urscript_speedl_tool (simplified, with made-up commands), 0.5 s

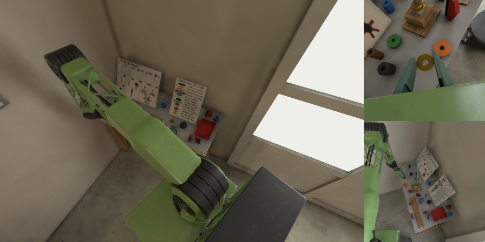R -417 1001 752, 71 68 18, 24 0 -97, 38. Base. Camera 1066, 0 80 60, 100 0 0

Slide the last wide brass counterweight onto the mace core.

speedl(in_tool([0.211, -0.019, -0.094, 0.36, -0.04, -0.34]), a=5)
rq_move(181)
set_base([0.000, 0.000, 0.000])
